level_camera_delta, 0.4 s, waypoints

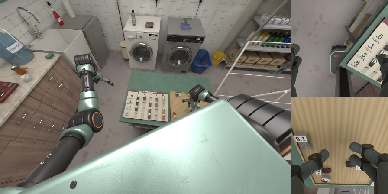R 383 755 327, 21 98 -7, 9 5 99, 34, tips 0 -26 146, 12 25 147, -12 25 147. L -314 578 408, 0 100 0, 91 0 41, 126, tips 0 75 145, 12 -74 147, -12 -74 147. Base. Head -24 60. Camera 830, 0 87 50, 100 0 0

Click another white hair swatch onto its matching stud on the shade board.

R622508443504560482501t500499500i500500500m500500500 L500500501
